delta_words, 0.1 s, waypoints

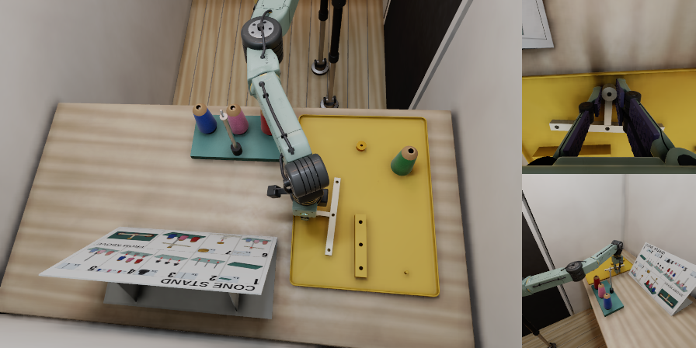R 14 914 251, 0 100 0, 14 0 99, 20. Base. Camera 938, -10 93 36, 99 11 0

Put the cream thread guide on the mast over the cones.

R left 1 up 13 away 1 tipaway 0 close 20 B500500500
